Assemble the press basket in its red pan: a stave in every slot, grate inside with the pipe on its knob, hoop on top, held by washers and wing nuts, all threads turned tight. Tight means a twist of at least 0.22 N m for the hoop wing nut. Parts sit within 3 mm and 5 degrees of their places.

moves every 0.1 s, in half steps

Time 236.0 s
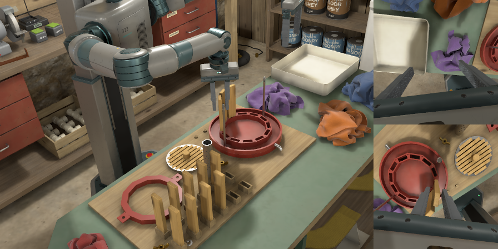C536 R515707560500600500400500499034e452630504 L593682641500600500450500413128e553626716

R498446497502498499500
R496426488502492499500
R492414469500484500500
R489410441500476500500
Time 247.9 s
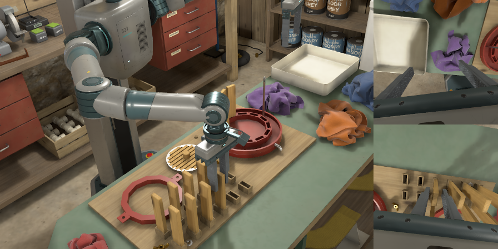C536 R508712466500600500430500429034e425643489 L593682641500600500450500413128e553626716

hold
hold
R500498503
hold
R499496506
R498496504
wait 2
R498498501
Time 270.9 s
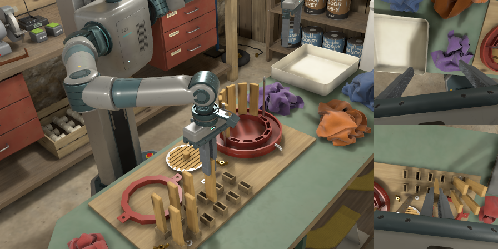C536 R503695465500600499428499430011e420636488 L593682641500600500450500413128e553626716

R561482626502508499500e547484517
R562488631502508499500
R563490632502508499500
R563492632501508502500
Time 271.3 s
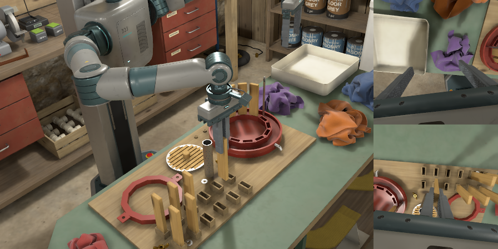C536 R512693483500600499425500434011e427634490 L593682641500600500450500413128e553626716

R563492632501508502500
R563492632501508502500
R563490632502508499500
R563490632502508499500
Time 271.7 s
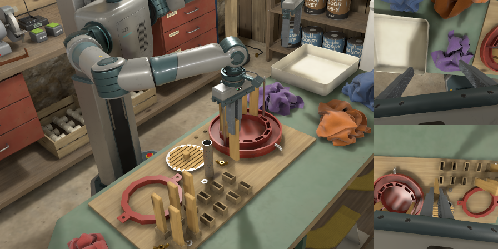C536 R524692507500600500422499438011e438632495 L593682641500600500450500413128e553626716

R562490634502508499500e581486549
R562492634500508500500
R563492632500508500500
R563492632500508500500
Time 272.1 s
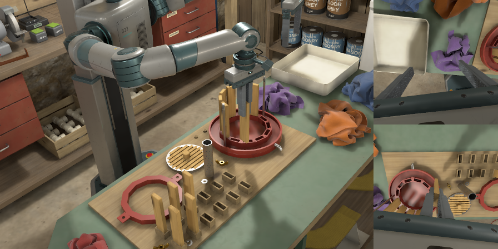C536 R534691528499600500419499441011e451630503 L593682641500600500450500413128e553626716

R563492632502508499500
R562492631500510497500
R562492631500508497500
R561492629499508498500
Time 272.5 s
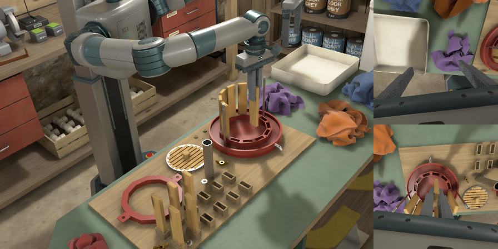C536 R545690549500600500416500445011e464628515 L593682641500600500450500413128e553626716

R561492626500508500500
R556496620500508500500
R545504598502506499500
R532510573500504497500
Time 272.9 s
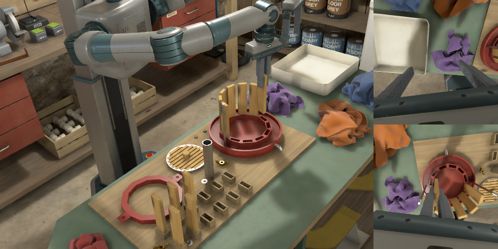C536 R554690567499600500414499449011e477627529 L593682641500600500450500413128e553626716

R518510541
hold
hold
hold
hold
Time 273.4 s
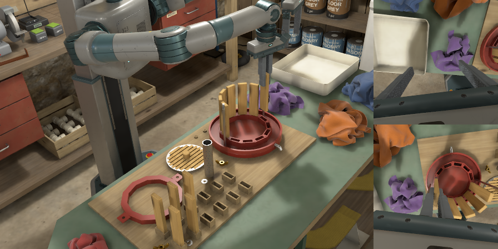C536 R556691571500600500414500449011e479628533 L593682641500600500450500413128e553626716

hold
hold
R496498498
R495498496
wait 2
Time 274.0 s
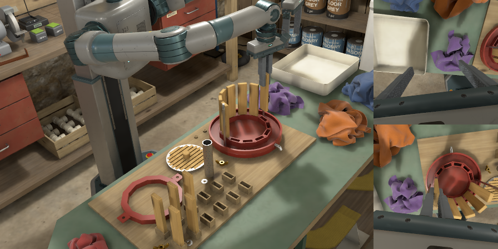C536 R556691571500600500414500449011e479628533 L593682641500600500450500413128e553626716

hold
hold
R496518501500502500500
R497536502
R497552502
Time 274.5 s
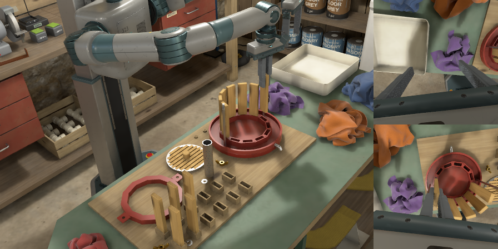C536 R556694571500600500414500450011e479630533 L593682641500600500450500413128e553626716

R496550501
R496542501
R497532500
R497528500
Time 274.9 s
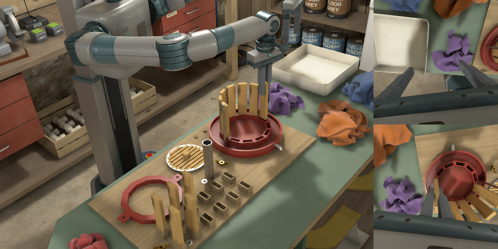C536 R556701571500600500414500450011e480634532 L593682641500600500450500413128e553626716

R497530500
R497530500
R497526500
R496516498
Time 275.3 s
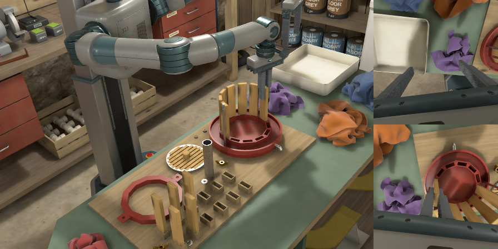C536 R556706571500600500413500450011e480637532 L593682641500600500450500413128e553626716

hold
hold
hold
hold
hold
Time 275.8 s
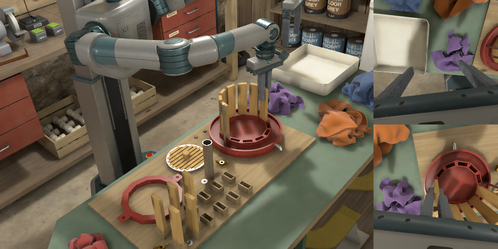C536 R556707571500600500414500450011e480637531 L593682641500600500450500413128e553626716

R497500500500500500523
hold
hold
hold
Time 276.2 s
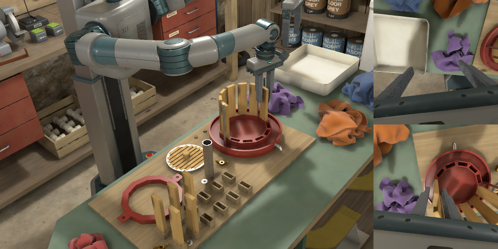C536 R556708571500600500413500450034e480637531 L593682641500600500450500413128e553626716

R497486500
R497466500
R495436496
R490408490500498500500
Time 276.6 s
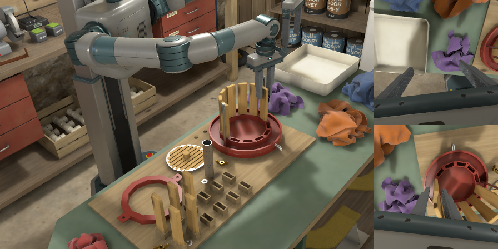C536 R556702571500600500414500450034e480635531 L593682641500600500450500413128e553626716

R478392474500496500500
R462392449500494500500
R444404422500494500500
R430422402500492500500e433460430
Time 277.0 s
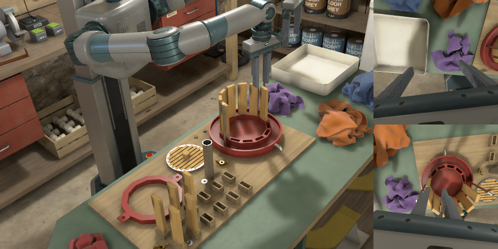C536 R550686563500600500415500447034e475626527 L593682641500600500450500413128e553626716

R421442390501492502500e422472421
R417458385501492502500
R415474381501492502500
R415484379500492500500
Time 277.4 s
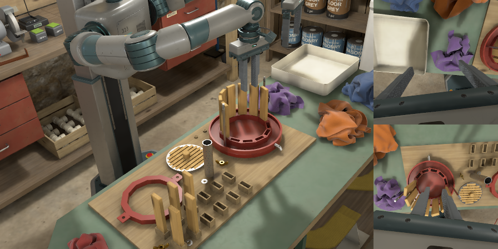C536 R538679544500600500418500443034e461622513 L593682641500600500450500413128e553626716

R414494377500492500500
R414500377500492500500
R412506378500492503500
R412510378500492503500
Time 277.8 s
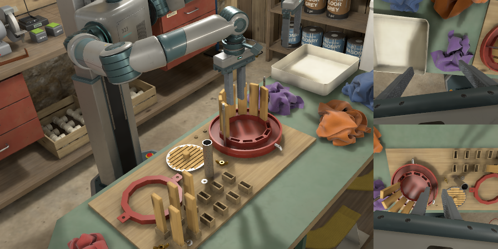C536 R524679525500600500420500440034e445624501 L593682641500600500450500413128e553626716

R414516380
R415518379500494500500
R415520379500492500500e408522456
R415522379500492500500e410518462
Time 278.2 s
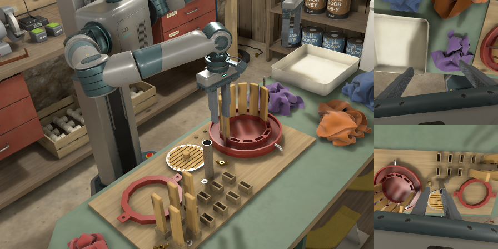C536 R511682505500600501423501436034e429628492 L593682641500600500450500413128e553626716

R414522380498492501500e413520467
R415522381498492501500
R415524381498492501500
R418528382500492500500
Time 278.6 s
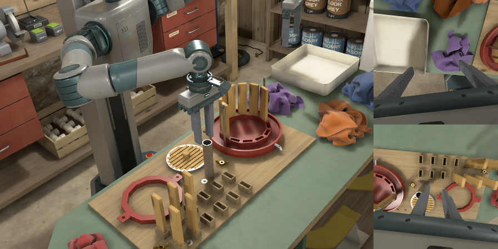C536 R497686486500600500426500433034e415631487 L593682641500600500450500413128e554626716

R422542388500492500500
R429562401
R444584422498494501500
R461604447497494500500
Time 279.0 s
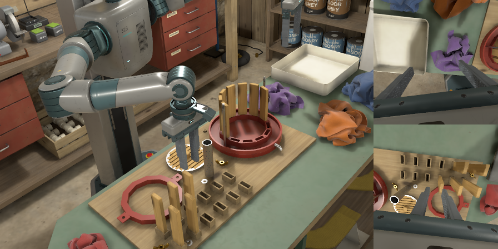C536 R487697470500600501428500430034e404637484 L593681641500600500450500413128e554626716

R476604471497494500500
R489592488e495532496
R495564496
R498534501
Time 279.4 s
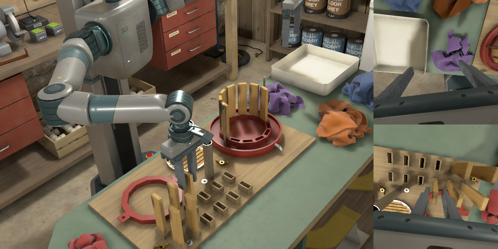C536 R485711467500600500430500429034e401643483 L593682641500600500450500413128e554626716

hold
hold
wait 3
R501498504
hold
